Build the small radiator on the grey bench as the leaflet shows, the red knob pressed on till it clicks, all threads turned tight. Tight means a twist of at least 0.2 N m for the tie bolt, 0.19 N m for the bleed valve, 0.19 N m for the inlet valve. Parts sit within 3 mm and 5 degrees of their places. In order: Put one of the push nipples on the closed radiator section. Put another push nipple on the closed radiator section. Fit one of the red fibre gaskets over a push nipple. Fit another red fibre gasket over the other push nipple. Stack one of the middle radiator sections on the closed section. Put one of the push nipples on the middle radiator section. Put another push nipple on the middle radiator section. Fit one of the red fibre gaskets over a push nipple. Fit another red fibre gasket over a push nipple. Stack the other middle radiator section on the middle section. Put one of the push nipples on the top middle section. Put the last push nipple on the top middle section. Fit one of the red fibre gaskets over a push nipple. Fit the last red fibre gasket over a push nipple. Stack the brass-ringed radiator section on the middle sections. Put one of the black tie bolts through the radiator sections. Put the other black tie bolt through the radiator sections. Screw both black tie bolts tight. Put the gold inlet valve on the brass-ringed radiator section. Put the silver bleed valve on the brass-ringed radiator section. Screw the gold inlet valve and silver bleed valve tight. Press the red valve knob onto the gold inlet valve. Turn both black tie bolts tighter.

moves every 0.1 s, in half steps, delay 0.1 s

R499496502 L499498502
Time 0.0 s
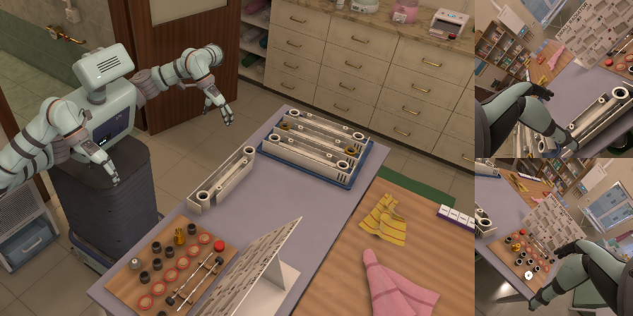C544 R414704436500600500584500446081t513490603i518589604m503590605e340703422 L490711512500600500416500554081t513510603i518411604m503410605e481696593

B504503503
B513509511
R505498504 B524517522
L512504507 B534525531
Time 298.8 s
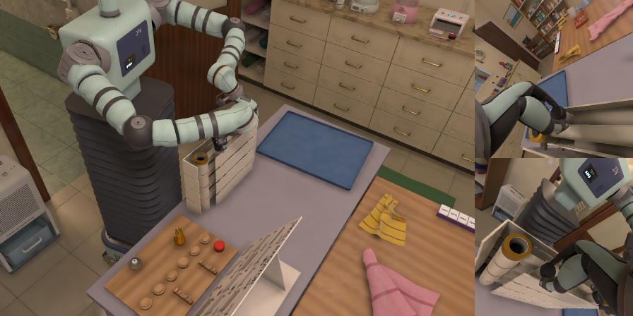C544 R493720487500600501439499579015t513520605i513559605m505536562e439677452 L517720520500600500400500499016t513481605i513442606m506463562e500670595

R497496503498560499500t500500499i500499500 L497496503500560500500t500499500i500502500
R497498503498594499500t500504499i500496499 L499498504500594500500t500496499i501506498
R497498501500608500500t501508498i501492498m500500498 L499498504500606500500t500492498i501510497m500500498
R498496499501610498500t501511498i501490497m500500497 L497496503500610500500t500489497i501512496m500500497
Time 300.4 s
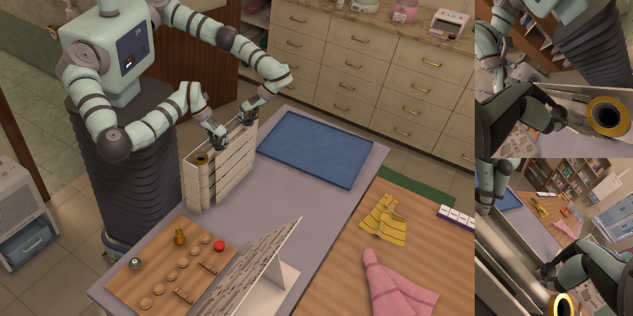C544 R492720487499600500581501442012t512522604i512556605m505536554e426680442 L517720521499600499595501530012t514478604i512444606m506463554e494673580

L497496503503504497500
hold
R499496504
Rt502509498i502491498 Lt497491498i502511497
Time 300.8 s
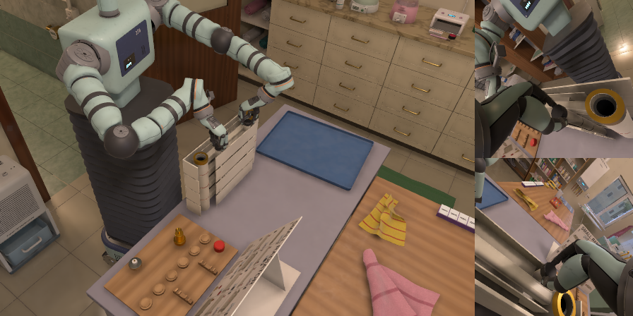C544 R492720487500600500575500434012t512522604i512556605m505537553e428679444 L517720520500600500598500520013t514478604i512444606m506462553e492671575

R501496504500504500500t501504499i501496499 L498494506501502498500t499496499i501505499
R501496504500506500500t500499500i500501500 L498494506501506498500t500501500i500499500
R501498504500502500500t500499500 L498494506501502498500
R499498504500494500500t500498500i500502500 L498494506500492500500t500502500i500499500
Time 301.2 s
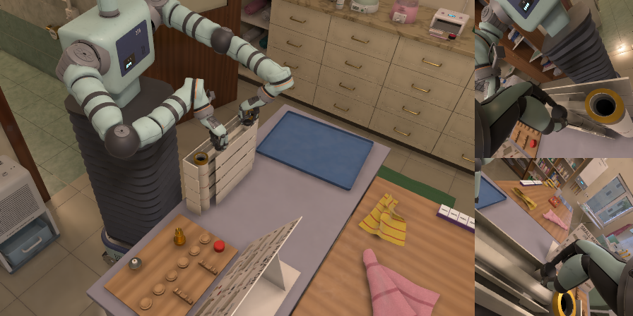C544 R492720487500600500574500432013t512521604i513557605m505537553e429679444 L517720521500600500598500518014t514479604i513443606m506462553e491671574

R499496504500462500500t500498500i500502500 L498496506500462500500t500502500i500498500
R499496504500426500500t500496500i500505500m500500501 L498496506500426500500t500505500i500496500e538544601
R497496503500410500500t501496500m500499504 L498496506500408500500t499505500i500494499m500501504
R497496503500406500500m500499506 L498496506500404500500t499503500i500496499m500500505
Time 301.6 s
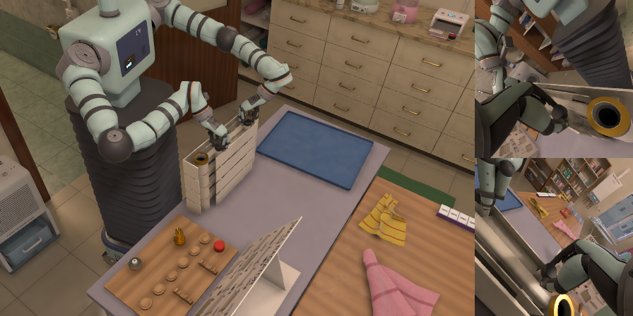C544 R493720487499600500590501457017t512519604i512560605m505537553e423681440 L517720521500600500589500546018t514481604i513440606m506462553e497675587

R497496501500406500500m500499506 L497498503498404499500
R498498499502406501500m500500505 L497498503498406499500m499500505
R498498499502404501500m500500504e484498492 L499498502497404501500i500501500m499501504
R500496500503404499500 L499498502497404501500m500501504
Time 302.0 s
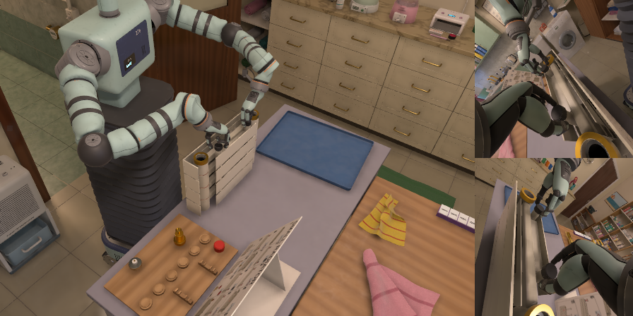C544 R492720487499600499596502527021t512516604i512563605m505536560e412680435 L517720521501600501536498593022t513484604i512436605m506463558e500681609

R500496500503406499500 L499498502498406499500m500500502
R499496502500406500500 L497496501498406499500t499500500
R499498502500406500500 L497498503497406501500
R499498504500404500500 L497496501497406501500
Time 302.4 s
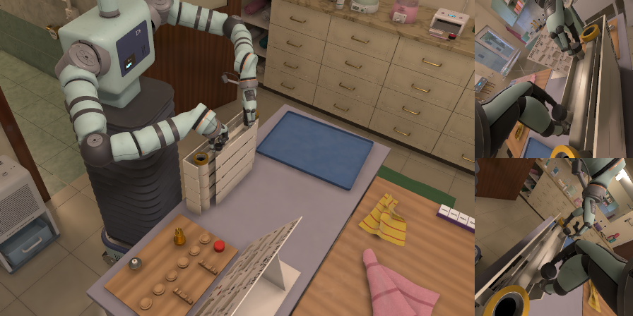C544 R492720487499600499554501584021t512516604i512563605m505536562e416680437 L517720521500600501464499593022t513484604i513437605m505463562e501677616

R499496504500404500500 L498496499500406500500
R497496503500406500500 L499496502500404500500
R497496503500406500500 L499496502500404500500
R497496501497408501500t500501500i500498500 L497496501501406498500t500499500i500501500
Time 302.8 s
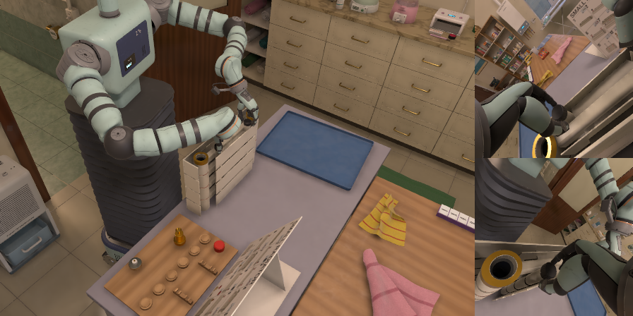C544 R493720487500600500483500599021t512516604i512563605m505536562e430680445 L517720521499600500411500546022t513484604i513437605m505463562e502675607

R497496501497434501500t500507500i500495500 L497496501501434498500t500493500i500507500
R497496503498470499500t500510500 L497496501503470499500t500497500i500504500
R497496503498494499500t500504500i500495500 L497498503502494501500t501495499i501505499m500500499
R497496503498508499500t500503500i500495500 L497496503500508500500t500501500i500502500m500500501
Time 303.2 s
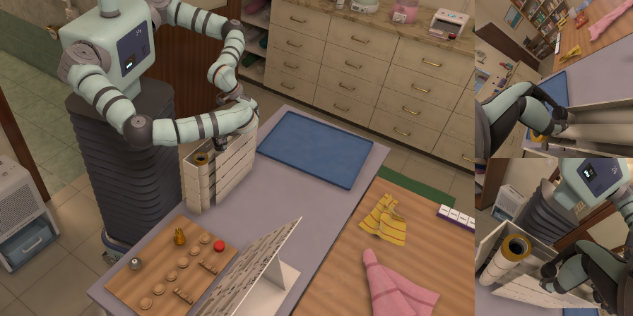C544 R493720487500600501439499579015t513520604i512559605m505536562e439676452 L517720521501600500400501499016t513481604i513441605m505463562e500673596

R497498503498544499500t500501500i500497500 L497498503500542500500i500504500
R497498501500584500500t501506499i501494499m500500499 L497498503499582502500i500498501m500500501
R497498501500604500500t501510497i501491497m500500497 L497498503500604500500t500497500i500502500m500500499
R497498501500608500500t501511497 L497496503500608500500t501492498i501506498m500500497
